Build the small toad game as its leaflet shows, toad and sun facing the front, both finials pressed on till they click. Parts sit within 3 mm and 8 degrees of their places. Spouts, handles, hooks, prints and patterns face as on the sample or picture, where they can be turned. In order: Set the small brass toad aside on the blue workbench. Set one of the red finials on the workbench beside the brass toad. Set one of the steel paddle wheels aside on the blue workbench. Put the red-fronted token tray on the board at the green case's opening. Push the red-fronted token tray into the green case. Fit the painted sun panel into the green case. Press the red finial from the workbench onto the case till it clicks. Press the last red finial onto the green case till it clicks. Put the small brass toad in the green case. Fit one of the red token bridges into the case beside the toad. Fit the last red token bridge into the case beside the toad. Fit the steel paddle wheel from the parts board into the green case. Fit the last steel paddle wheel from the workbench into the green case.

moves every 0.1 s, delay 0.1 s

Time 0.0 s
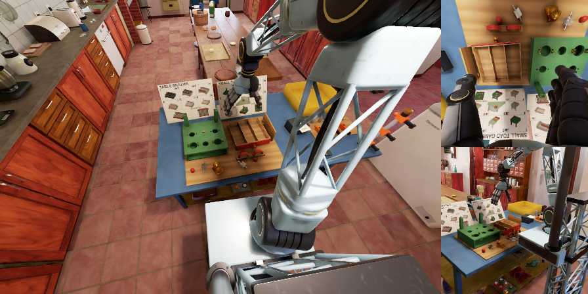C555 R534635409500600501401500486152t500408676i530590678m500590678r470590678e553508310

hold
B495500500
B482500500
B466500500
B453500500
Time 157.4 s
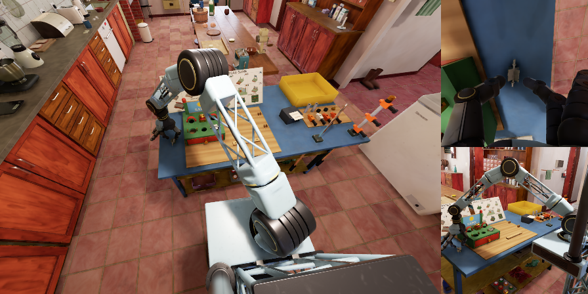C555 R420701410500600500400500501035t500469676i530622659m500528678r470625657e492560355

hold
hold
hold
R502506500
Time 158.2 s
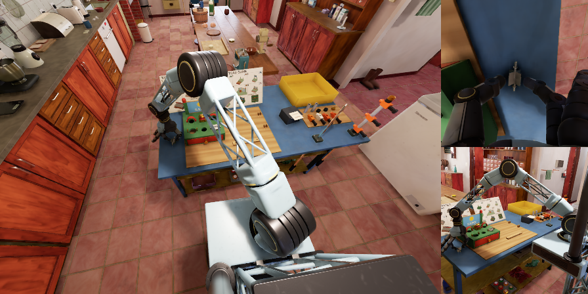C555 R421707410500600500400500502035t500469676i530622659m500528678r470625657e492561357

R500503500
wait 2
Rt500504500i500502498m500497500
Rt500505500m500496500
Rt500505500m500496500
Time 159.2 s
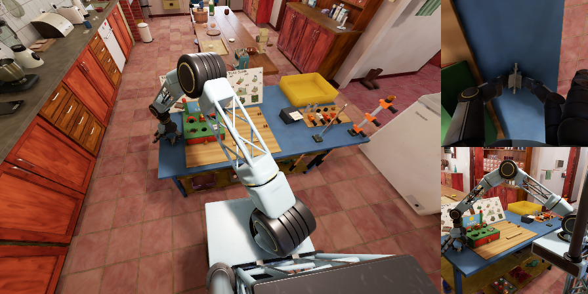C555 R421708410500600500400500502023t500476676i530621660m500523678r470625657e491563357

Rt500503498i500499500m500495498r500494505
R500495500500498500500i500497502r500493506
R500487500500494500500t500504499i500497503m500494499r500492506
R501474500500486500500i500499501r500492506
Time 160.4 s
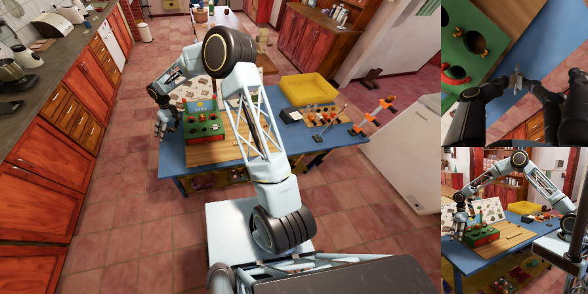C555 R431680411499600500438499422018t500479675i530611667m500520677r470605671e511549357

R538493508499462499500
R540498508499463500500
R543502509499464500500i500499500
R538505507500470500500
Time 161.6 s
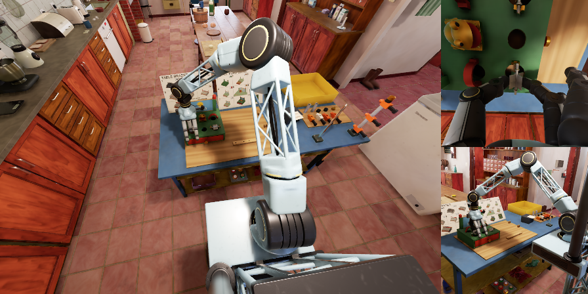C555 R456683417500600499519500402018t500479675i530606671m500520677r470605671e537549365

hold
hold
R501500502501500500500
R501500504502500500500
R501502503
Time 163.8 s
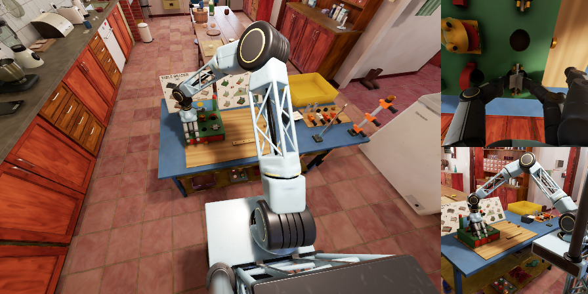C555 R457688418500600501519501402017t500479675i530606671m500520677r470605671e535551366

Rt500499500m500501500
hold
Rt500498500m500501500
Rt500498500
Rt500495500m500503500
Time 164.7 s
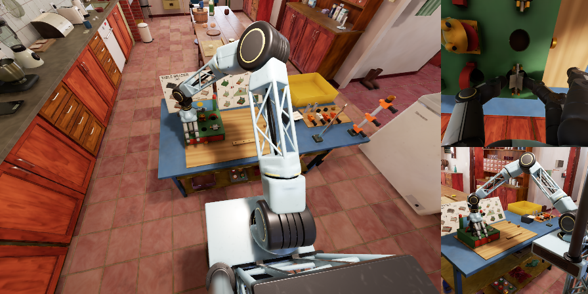C555 R457688418500600501519501402032t500471675i530611667m500527678r470611667e535551366

Ri500507494r500507494
R501497500t500501500i500504497r500504496
R501489499i500502498
R505479499r500502498
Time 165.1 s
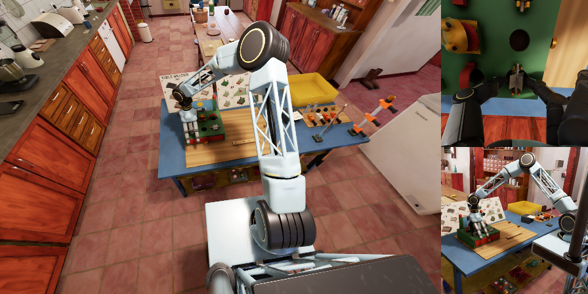C555 R457688418500600501519501402037t500468675i530623659m500529678r470622659e536550366

R517469499
R533465500
R549466500
R559472499
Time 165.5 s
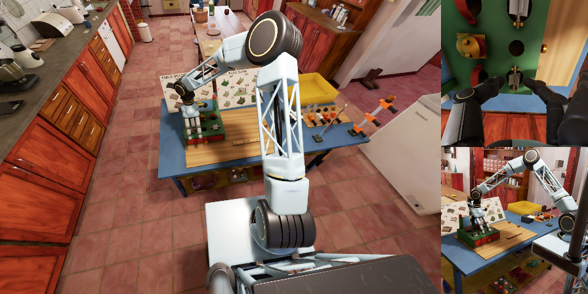C555 R464677418500600502519502402037t500469675i530624657m500529678r470624657e542543361

R563476499
R564479499
R564479499
R564479499
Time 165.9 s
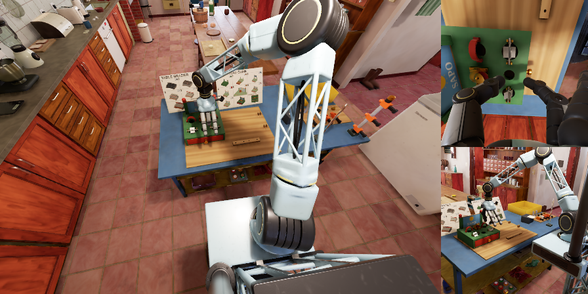C555 R488666417500600502519502402037t500469675i530624657m500529678r470624657e558532350

R563479499499500500500
R558481499
R546486500
R533490500
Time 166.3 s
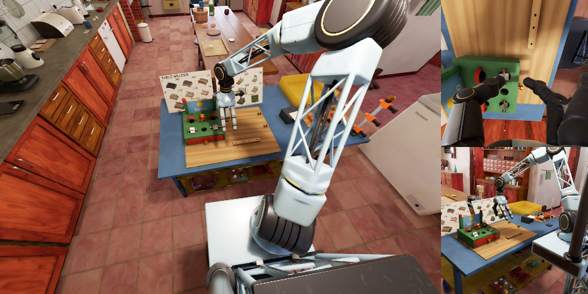C555 R514658417499600502519502402037t500469675i530624657m500529678r470624657e572525339

R521494500
R513496500
R507497500
R504498500
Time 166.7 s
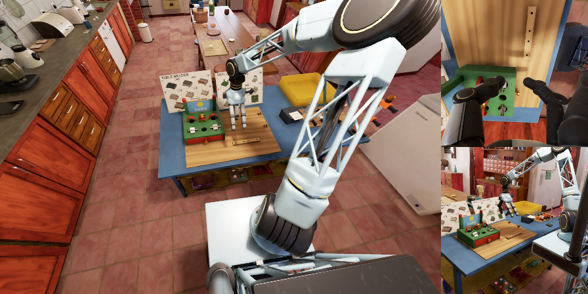C555 R524655417499600501519502402037t500469675i530624657m500529678r470624657e577523334

hold
R501500500
hold
hold
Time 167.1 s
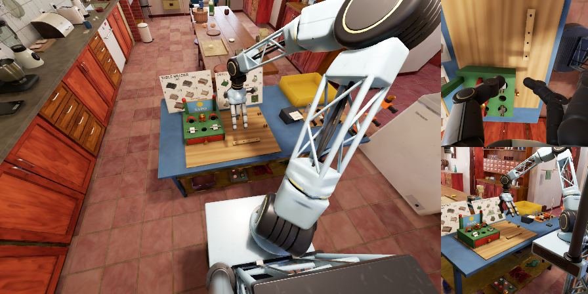C555 R525654417500600501519501402037t500469675i530624657m500529678r470624657e577523333

hold
hold
hold
hold
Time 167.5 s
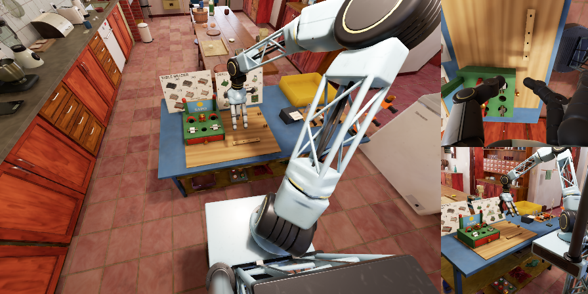C555 R525654417500600501519501402037t500469675i530624657m500529678r470624657e577523333

hold
hold
hold
hold
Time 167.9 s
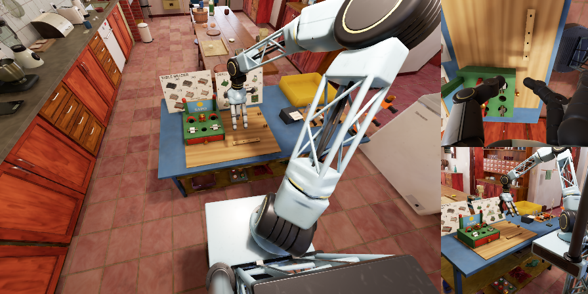C555 R525654417500600501519501402037t500469675i530624657m500529678r470624657e577523333

done
